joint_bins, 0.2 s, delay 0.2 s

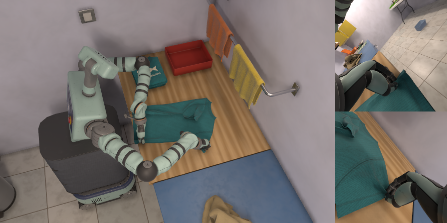R joints 91 87 -84 102 -124 51 -148, 617 -343 811, 0 0 -100, 100 6 0, 2, tips 14 35 101, 18 47 103, 3 51 103. L joints 108 17 -81 109 87 -56 40, 310 -192 811, 0 0 -100, 11 99 0, 2, tips 13 -34 102, 18 -47 104, 4 -49 103. Torso joints 119. Base. Camera 212 -1024 2265, 17 55 -82, 96 -30 0

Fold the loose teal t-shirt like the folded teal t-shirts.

128 128 128 129 127 129 129 1 128 129 128 128 128 128 128 127 128 128 129 128 129 128 128 128 0 128 128 128 128 128 128 128 129 128 128 128 128 128
